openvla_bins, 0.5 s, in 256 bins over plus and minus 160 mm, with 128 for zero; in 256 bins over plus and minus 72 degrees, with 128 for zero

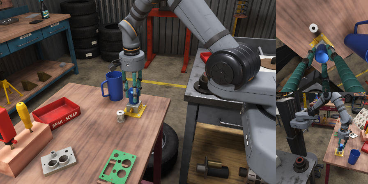R -19 16 933, 3 85 52, -95 -14 29, 44. Base. Camera 582, -3 -85 -52

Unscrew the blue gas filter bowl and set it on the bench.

128 128 128 125 38 74 75 128 128 128
